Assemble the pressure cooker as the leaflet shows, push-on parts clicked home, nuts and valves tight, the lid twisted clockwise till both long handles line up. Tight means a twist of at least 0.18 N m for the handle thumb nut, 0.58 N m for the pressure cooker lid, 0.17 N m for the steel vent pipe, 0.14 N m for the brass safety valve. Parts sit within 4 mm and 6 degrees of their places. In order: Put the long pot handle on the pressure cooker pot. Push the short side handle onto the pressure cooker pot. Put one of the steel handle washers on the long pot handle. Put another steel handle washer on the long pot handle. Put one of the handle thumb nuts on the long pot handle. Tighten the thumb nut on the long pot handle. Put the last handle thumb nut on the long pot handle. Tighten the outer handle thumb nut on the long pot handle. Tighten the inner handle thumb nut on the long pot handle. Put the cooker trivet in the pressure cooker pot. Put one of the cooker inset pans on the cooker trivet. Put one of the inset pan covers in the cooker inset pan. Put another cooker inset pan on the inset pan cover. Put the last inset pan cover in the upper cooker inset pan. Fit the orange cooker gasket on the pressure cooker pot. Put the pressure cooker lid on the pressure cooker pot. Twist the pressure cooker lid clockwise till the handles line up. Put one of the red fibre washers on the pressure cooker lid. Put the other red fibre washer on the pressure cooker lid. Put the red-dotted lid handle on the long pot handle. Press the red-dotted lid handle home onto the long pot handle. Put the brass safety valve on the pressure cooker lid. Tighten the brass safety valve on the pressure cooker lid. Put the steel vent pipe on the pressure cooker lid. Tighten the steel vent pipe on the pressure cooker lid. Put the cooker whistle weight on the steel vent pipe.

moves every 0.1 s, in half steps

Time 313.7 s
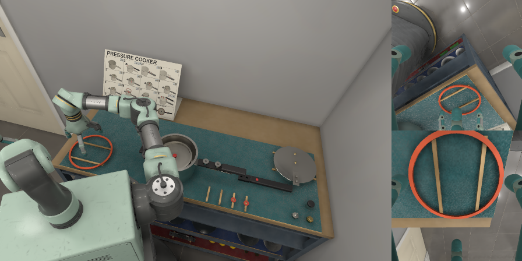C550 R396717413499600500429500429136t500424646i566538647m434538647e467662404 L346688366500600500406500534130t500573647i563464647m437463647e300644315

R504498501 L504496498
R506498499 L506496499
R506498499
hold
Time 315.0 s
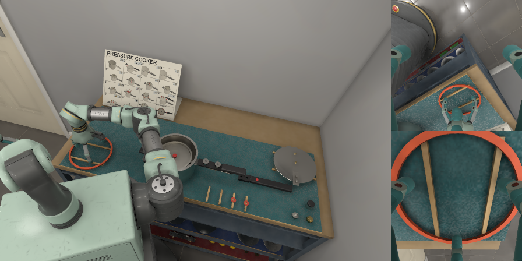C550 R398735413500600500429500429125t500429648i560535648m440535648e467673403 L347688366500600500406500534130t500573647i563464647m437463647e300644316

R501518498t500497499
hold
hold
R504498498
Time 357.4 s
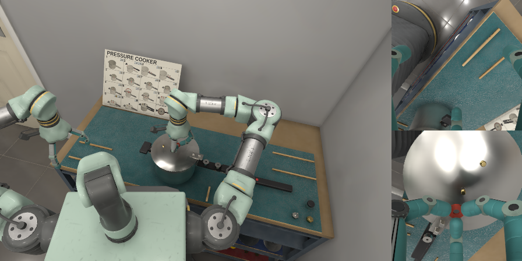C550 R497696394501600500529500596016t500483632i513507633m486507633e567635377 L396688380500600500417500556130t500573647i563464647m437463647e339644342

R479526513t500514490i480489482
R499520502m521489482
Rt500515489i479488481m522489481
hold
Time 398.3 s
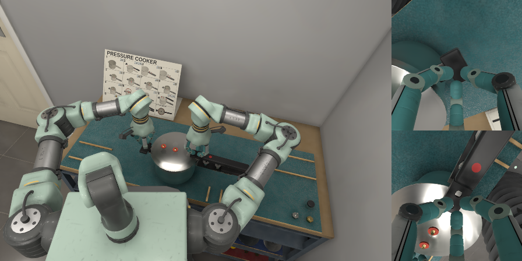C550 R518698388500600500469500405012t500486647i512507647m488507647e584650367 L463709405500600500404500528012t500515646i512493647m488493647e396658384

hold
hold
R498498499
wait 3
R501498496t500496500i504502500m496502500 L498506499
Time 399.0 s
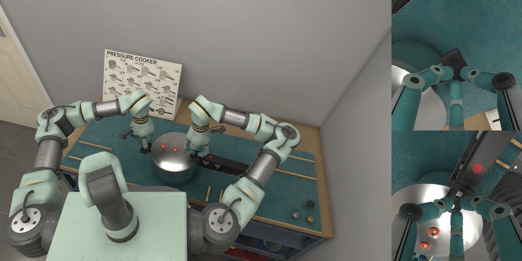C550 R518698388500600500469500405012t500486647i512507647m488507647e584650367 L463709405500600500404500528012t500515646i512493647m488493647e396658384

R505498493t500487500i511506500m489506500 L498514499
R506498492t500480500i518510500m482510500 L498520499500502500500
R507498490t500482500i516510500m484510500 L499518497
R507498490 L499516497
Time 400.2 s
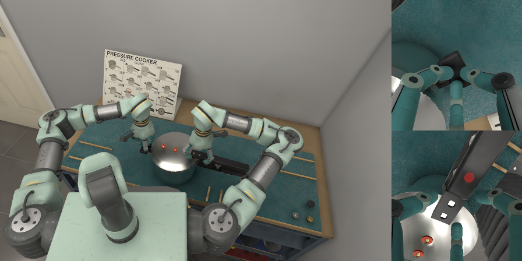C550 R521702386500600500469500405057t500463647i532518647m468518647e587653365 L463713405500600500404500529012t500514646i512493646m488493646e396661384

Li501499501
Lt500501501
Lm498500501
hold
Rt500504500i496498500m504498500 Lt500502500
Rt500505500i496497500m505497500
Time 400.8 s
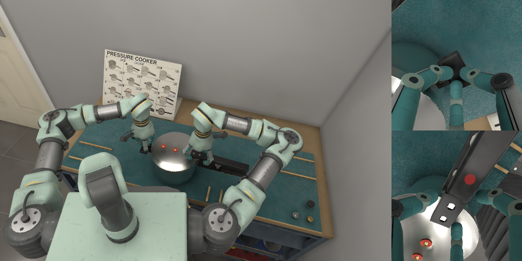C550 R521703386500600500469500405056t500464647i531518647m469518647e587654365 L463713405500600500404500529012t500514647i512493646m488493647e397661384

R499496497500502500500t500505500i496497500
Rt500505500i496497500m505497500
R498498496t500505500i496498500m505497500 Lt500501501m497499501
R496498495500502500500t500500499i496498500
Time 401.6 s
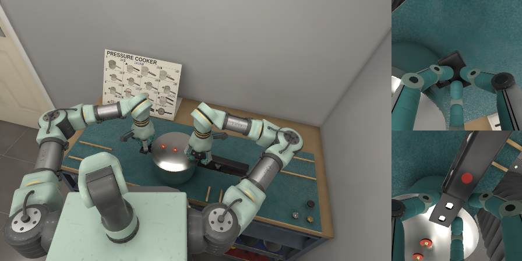C550 R521703385500600500466500406039t500466647i521512647m479513647e587654365 L463713405500600500404500529012t500514646i512493646m488493646e397661384

R496498495500504500500t500501500i496498500m505497500 Li501498501
R498498496500504500500i496497500m505496499
R498498496i496497500m506496499
R498498496500502500500t500502499i496497500m505496499
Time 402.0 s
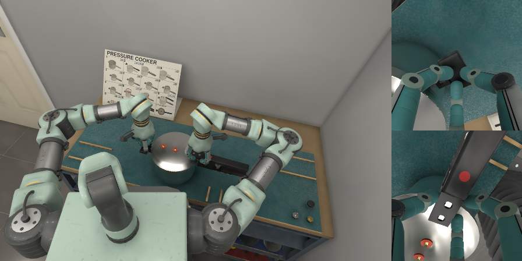C550 R520703385500600500464500407034t500464647i517510647m484511647e586654365 L463713405500600500404500529013t500514646i512493646m487493646e397661384

Ri495498500m505496499
Rt500502499i495498500m505496499
Rt500502500i495497500m505496500
Rt500501499i497498499m505496499
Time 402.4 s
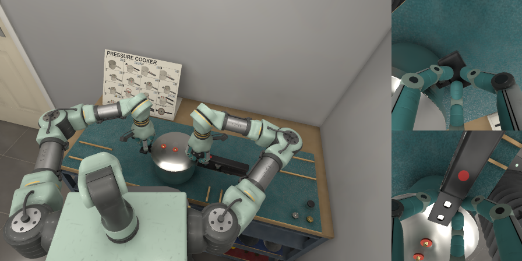C550 R520703384500600500464500407029t500463647i512508647m487509648e586654365 L463713405500600500404500529013t500514646i512493646m487493646e397661384

Ri500499499m506495499
Rm506495498 Lt500503502m497499502
R500498500t500501500m506495499
Rm506494499
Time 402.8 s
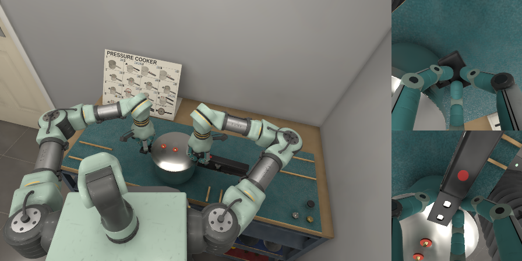C550 R520703384500600500464500407027t500462647i512508647m491508648e586654365 L463713405500600500404500529013t500514647i512493647m487493647e397661384

Rt500504499i495497498m506494496 Li501498501
Rt500513496i486491491m516488488
Rt500521493i477486484m524483479
Rt500523492i478486484m523482480 Lt500504501
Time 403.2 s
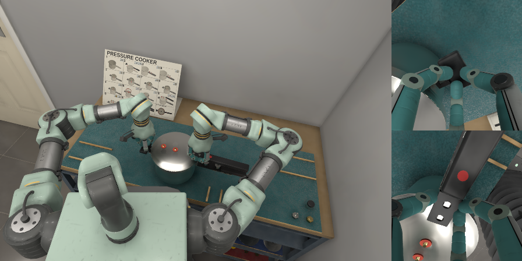C550 R520703384500600500464500407020t500464646i508506644m496507646e587654365 L463713405500600500404500529013t500514647i512493647m488493647e397661384

Rt500523492i480486485m521483482 Lm497499501
R500496500m522483481
R500496500500502500500
R498496499500504500500
R499496497
hold
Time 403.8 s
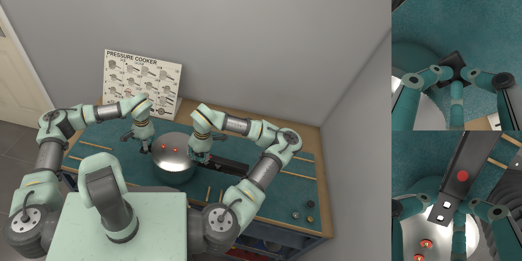C550 R520703384500600500463500407019t500464646i508506644m497507645e587654365 L463713405500600500404500529013t500515646i512493647m487493646e397661384

R499496497500502500500i479487484
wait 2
R498496496
R498496496500504500500
hold
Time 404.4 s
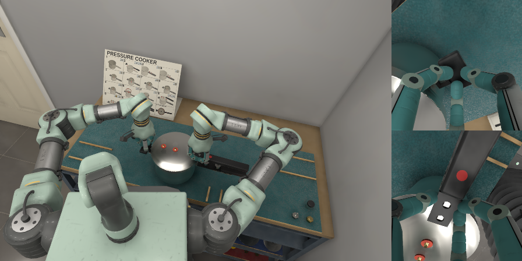C550 R520703384500600500461500408019t500464646i508505644m497506645e587655365 L463713405500600500404500529013t500515646i512493647m487493646e397661384

R497496493
Ri479487484 Lm498498502
R499496494498502499500
Lt500503502
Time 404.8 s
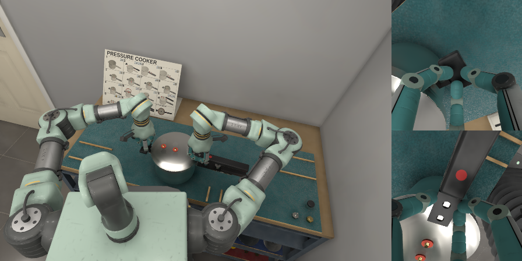C550 R520703384500600500461500408019t500464646i508505644m497506645e587655365 L463713405500600500404500529013t500515647i513493647m488493647e397661384

Lm497498502
Li501498501
hold
L497498498m497498501
L497492498t500503501
R499492494 L498484496
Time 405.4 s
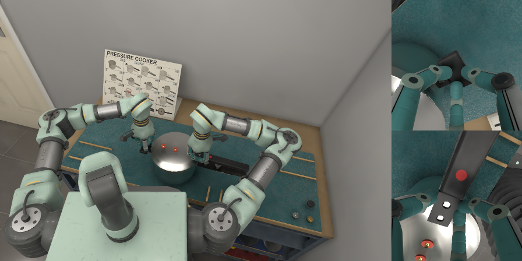C550 R520703384500600500461500408019t500464646i508505644m497506645e586655365 L463713405500600500404500529017t500517648i513491647m486492648e396661384

R499490494 L499480497t500501500i500501500m499500500
R499488494 L499482497t500498499i499501499m502501499
hold
Lt500498499i499501499
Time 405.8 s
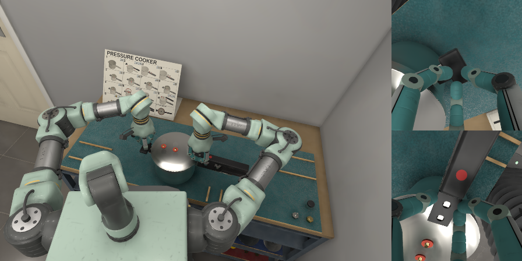C550 R520703384500600500461500408019t500464646i508505644m497506645e586654365 L463710405500600500404500529014t500515647i512492646m487492647e396659384

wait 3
Rt500517495i484490489m517487487
Rt500506499i494496497m506495496
Rt500499500i501500500m499500500
R498492496t500498500i502501500m498501500
Rt500498499i503502499m497501499
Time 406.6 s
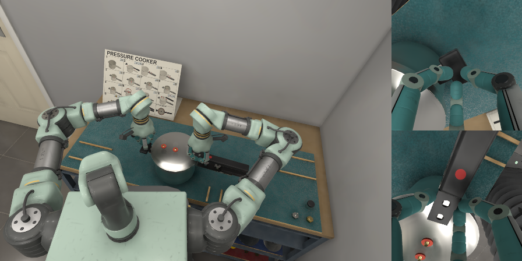C550 R520702384500600500460500408024t500461647i509506645m495507646e586654365 L463710405500600500404500529014t500515647i512493646m487492647e396659384

Rt500497499i503502499m497502499
Rt500489500i518510501m482508500
Ri520511502m475511501
Rt500495500i517509502
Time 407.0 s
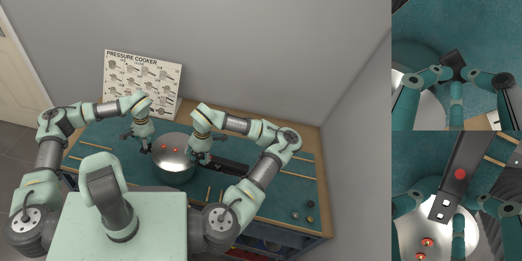C550 R520702384500600500460500408049t500452646i522514646m481513646e586654365 L463710405500600500404500529014t500515647i512493646m487492647e396659384

Rt500503500i509505501
Rt500506500m494502500
Rt500507500i502501500
Rt500507500
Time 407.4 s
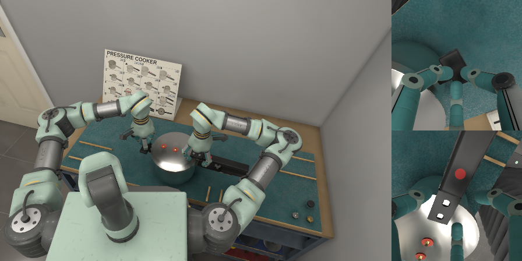C550 R520702384500600500460500408062t500456646i531518646m468519646e586654365 L463710405500600500404500529014t500515647i512493646m487492647e396659384

Rt500507500
hold
hold
R498494496t500503500 L498494496
R498480496 L498482496
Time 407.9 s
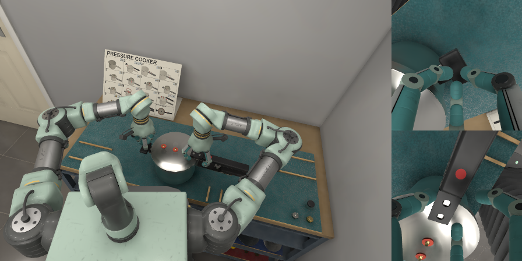C550 R520702384500600500460500408059t500461647i532519646m468519646e586654365 L463710405500600500404500529014t500515647i512493646m487492647e396659384

R502464494500498500500t500503500 L497464498
R521450487500490500500 L491440499
R548446479501480498500t500501500 L478422500
R585460464501466498500t500499500 L440426503
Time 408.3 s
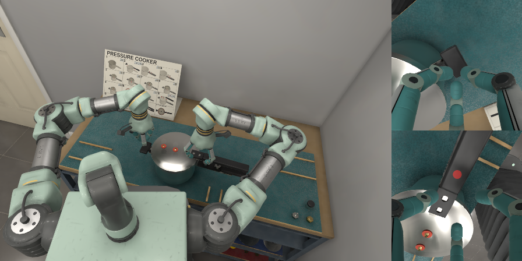C550 R523695382500600500465500406057t500464647i532519646m468519646e589649362 L462702405500600500404500529014t500515647i512493646m487492647e396653384

R612478453500454500500 L405442505
R628494444500446500500 L375462509
R630498444500444500500 L366468508
R630498444501444498500 L363472508
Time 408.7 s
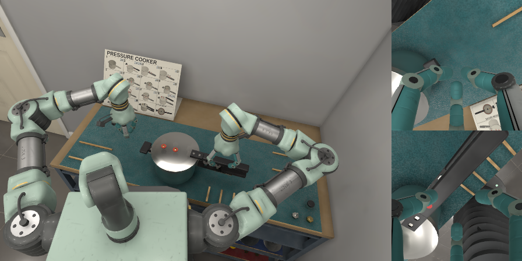C550 R545693373500600500495500400058t500463647i532519646m468519646e605646341 L443693407500600500404500529014t500515647i512493646m487492647e379647378

R630498444498444499500 L368472509
R630498444498442499500 L381476508
R632500445498442499500 L396480507
R631510447501442498500 L423484506
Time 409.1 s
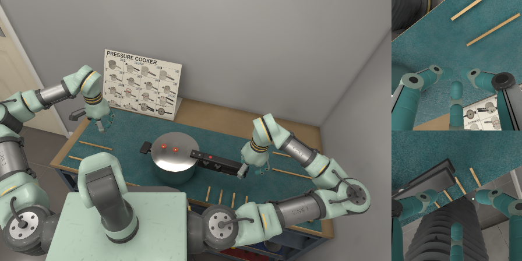C550 R568693363499600500529500404058t500463647i532519646m468519646e615649313 L421689409501600500404501529014t500515647i512493646m487492647e364643369

R629520445501444498500 L447488503
R625534448499446497500 L473492501
R623546448499448497500
R619556450499448497500e491512404
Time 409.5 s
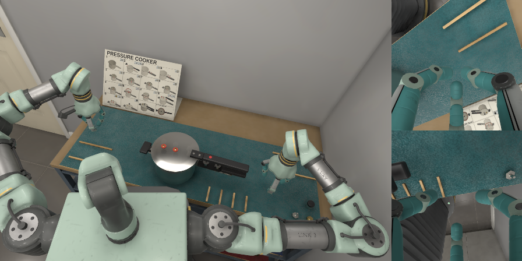C550 R591699354499600500559500419058t500463647i532519646m468519646e617653290 L414688410500600500404500529014t500515647i512493646m487492647e360642366

R619562450501448498500e488512412
R616562451501448498500e488506426
R616562451501450498500e487502438
R614564450501450498500e488500453
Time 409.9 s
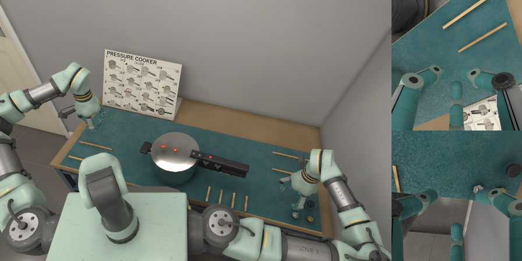C550 R612710345499600500581501441058t500463647i532519646m468519646e614654275 L415688410500600500404500529014t500515647i512493646m487492647e360642366

R613562451501450498500e491502467
R605558456501454498500e495498479
R591550463499460497500e497500493
R565540472499472497500
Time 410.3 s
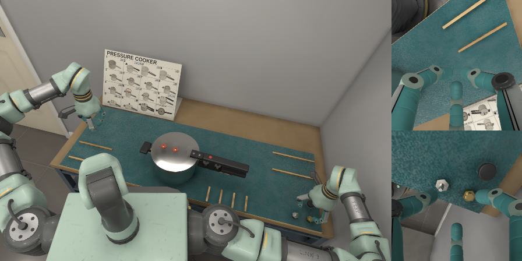C550 R632722337499600500594501467058t500463647i532519646m468519646e613654270 L415688410500600500404500529014t500515647i512493646m487492647e360642366

R540528481501482498500
R517514490
R506504495
hold
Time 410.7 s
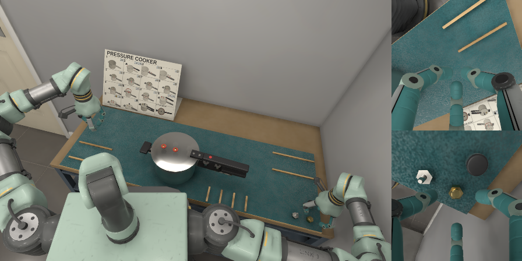C550 R637726335500600500597500474058t500463647i532519646m468519646e613655269 L415688410500600500404500529014t500515647i512493646m487492647e360642366

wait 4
R497496498
hold
R497496498
hold
hold
R498508499t500505500i496498500m504498500
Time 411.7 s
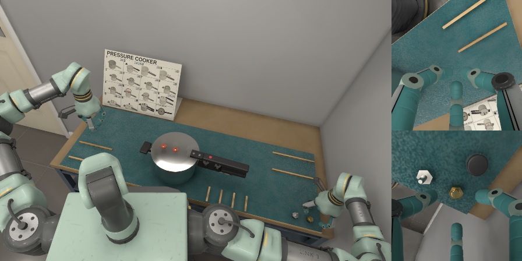C550 R637726335500600500597500474058t500463647i532519646m468519646e613655269 L415688410500600500404500529014t500515647i512493646m487492647e360642366

R497520498500498500500
R497536498t500505500i496498500m504498500
R497544498t500504500i497498500m504498500
R497542498498500499500t500508498i490494497m510494497
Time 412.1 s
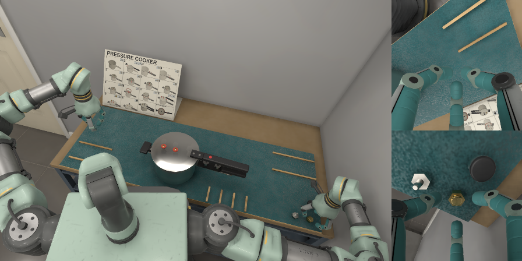C550 R637733335500600500597500475046t500470647i527516646m473516646e613656270 L415688410500600500404500529014t500515647i512493646m487492647e360642366

R498532499t500501500i499499500m502499500e502516511
R498522499e502512508
R498518499
R499512497
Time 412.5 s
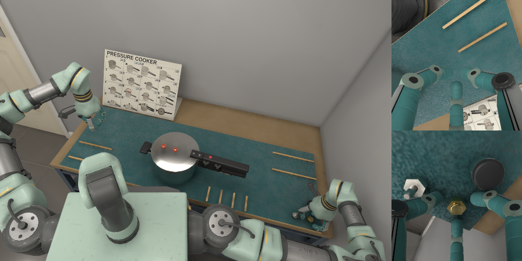C550 R637738335500600499597500475044t500470647i526515646m475515646e613658272 L415688410500600500404500529014t500515647i512493646m487492647e360642366

hold
R498498499
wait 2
Rt500508500i494496500m506496500
Rt500512500i491494500m509494500
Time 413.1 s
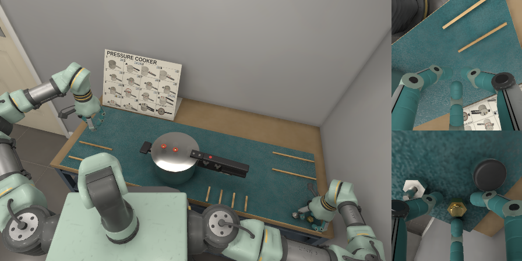C550 R637738335500600499597500475038t500473647i524514646m477514646e613658272 L415688410500600500404500529014t500515647i512493646m487492647e360642366

Rt500512500i490494500m510494500
Rt500503500i495498500m504498500
Rt500509496i489494495m511494495
Rt500517492i481489489m520489489
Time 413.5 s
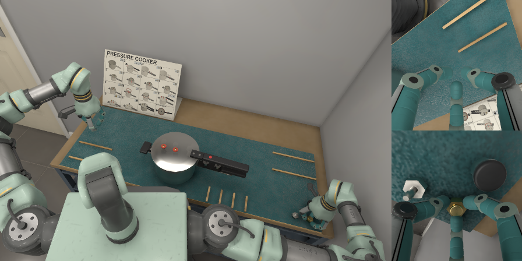C550 R637738335500600499597500475020t500482646i515509645m485509645e613658272 L415688410500600500404500529014t500515647i512493646m487492647e360642366

R499498497t500522488i475486483m525486483
Rt500520489i477486484
R498492499t500519490m523486485
R498482499
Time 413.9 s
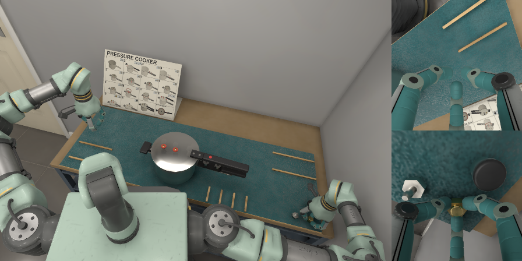C550 R637738335500600499597500475017t500483645i515508645m486509645e613658272 L415688410500600500404500529014t500515647i512493646m487492647e360642366

R498462499i477487485
R497442498
R483422503500494500500
R460410512500484500500e498482492
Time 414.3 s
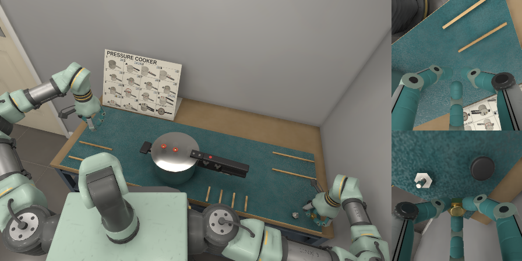C550 R636728335500600500597500477017t500483645i515509645m486508645e613655270 L415688410500600500404500529014t500515647i512493646m487492647e360642366

R431408526500470500500e503482502
R406416538500460500500e505486513
R387426544500452500500e509484530 Le502500501
R381430547499448502500e510486538
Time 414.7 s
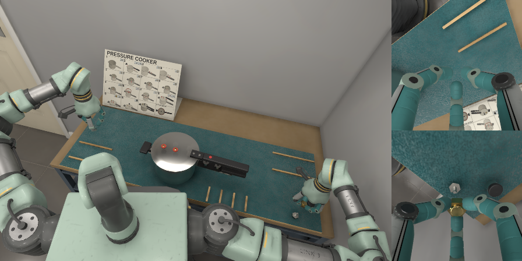C550 R619713342501600500600499501017t500483645i515509645m486508645e613652271 L415688410500600500404500529014t500515647i512493646m487492647e360642366

R379432546499448502500e512490557
R382430545499448502500
R381432547499448502500
R381432547499448502500
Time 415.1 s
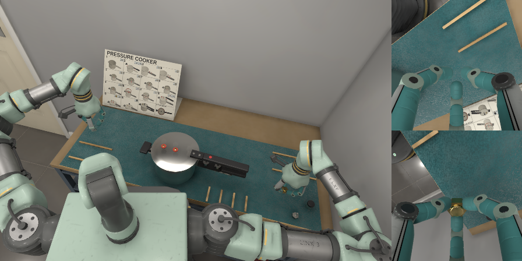C550 R598701351500600500594500534017t500483645i515509645m486508645e616650282 L415688410500600500404500529014t500515647i512493646m487492647e360642366

R376440546499448502500
R372448548502446501500
R370462549502444501500
R368476551500442500500
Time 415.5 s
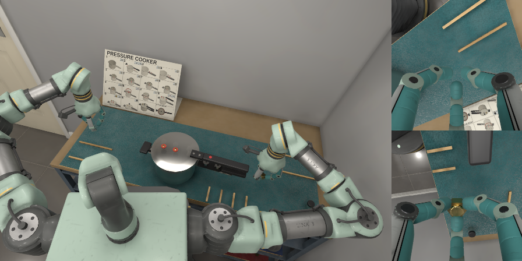C550 R576693360501600500578500563017t500483645i515509645m486509645e617650302 L415688410500600500404500529014t500515647i512493646m487492647e360642366

R366486551499442502500e472502658 Le503500502
R365490553499442502500
R365490553499442502500
R366492551500442500500
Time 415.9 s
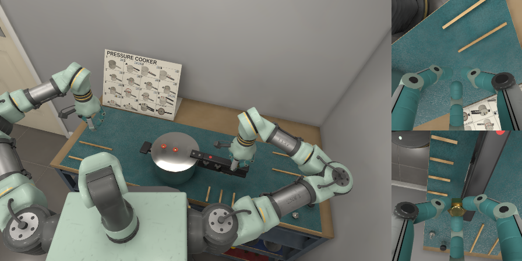C550 R552692370501600499550500587017t500483645i515509645m486509645e610650331 L415688410500600500404500529014t500515647i512493646m487492647e360641366

R366494551502442501500
R366494551502442501500
R366494551501442503500
R366492551499442502500
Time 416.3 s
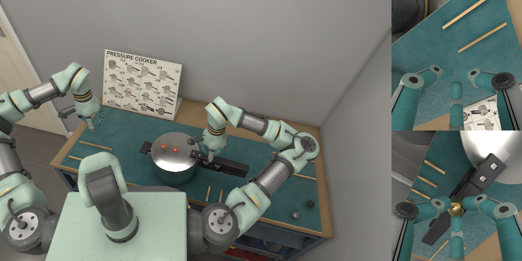C550 R528691380500600499516500599017t500483645i515509645m486508645e595649356 L414688410500600500404500529014t500515647i512493646m487492647e360641366

R366492551501442503500
R366492551502442501500
R367492549502442501500e376484582
R367492549502442501500e374482571
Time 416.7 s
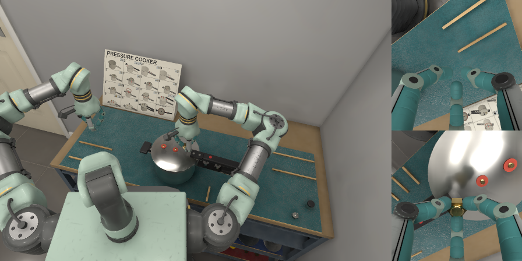C550 R504690390501600499480501598017t500483645i515509645m486508645e574645374 L414688410500600500404500529014t500515647i512493646m487492647e360641366

R375496548502444501500e380488559
R387500544502450501500
R414508533502462501500
R446518519502476501500
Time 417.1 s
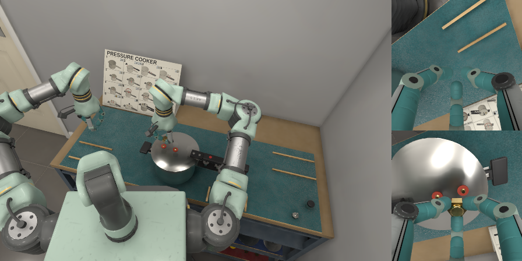C550 R485691398501600499453501588017t500483645i515509645m486508645e554642383 L414688410500600500404500529014t500515647i512493646m487492647e360641366

R476520507502488501500
R494514501
Ri476488485m523486484
hold
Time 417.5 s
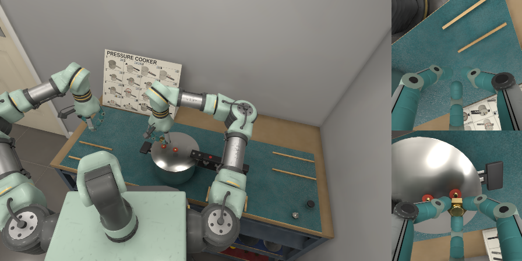C550 R483694399500600500450500586017t500484645i514509645m486508645e551644384 L414688410500600500404500529014t500515647i512493646m487492647e360641366

hold
hold
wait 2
R505498496
hold
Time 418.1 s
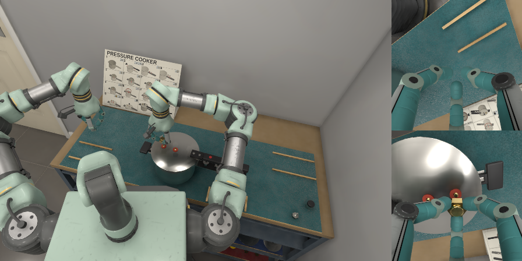C550 R483694399500600500450500587017t500484645i514509645m486508645e551644384 L414688410500600500404500529014t500515647i512493646m487492647e360641366

R505498496
hold
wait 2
R503512499
R504528501
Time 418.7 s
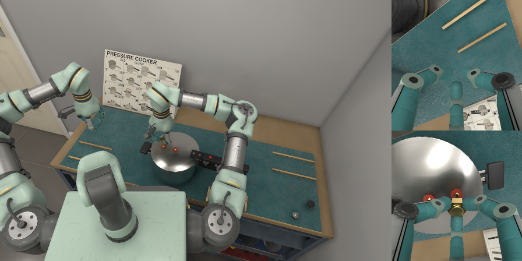C550 R484694399500600500450500587017t500484645i514509645m486508645e551644384 L414688410500600500404500529014t500515647i512493646m487492647e360641366

R504540501
R503538502
R503530499
R501520498
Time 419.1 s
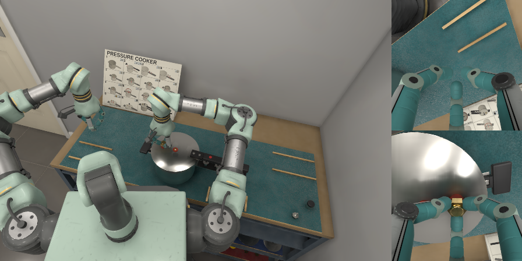C550 R484701399500600500450500587017t500484645i514509645m486508645e552648384 L414688410500600500404500529014t500515647i512493646m487492647e360641366

hold
hold
hold
R501500498500524500500e496518502 L501498498
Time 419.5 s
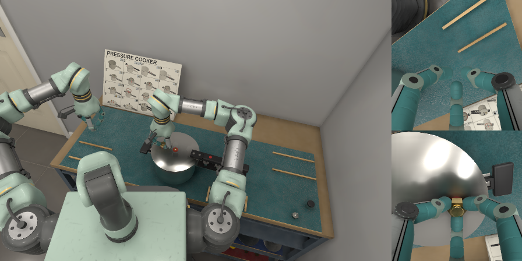C550 R484702399500600500450500587017t500484645i514509645m486508645e552649384 L414688410500600500404500529014t500515647i512493646m487492647e360641366

R501500498499550502500 Le505512506
R501500498499588502500
R501500498500616500500
R501500498500634500500
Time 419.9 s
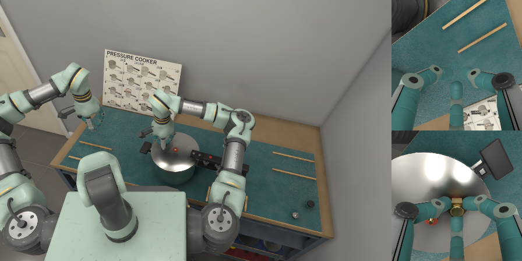C550 R484702399500600500503500600017t500484645i514509645m486509645e552654384 L414688410500600500404500529014t500515647i512493646m487492647e360643366

R501500498500640500500e490544500
R501500498499642502500
R501500498499642502500
R501500498500640500500
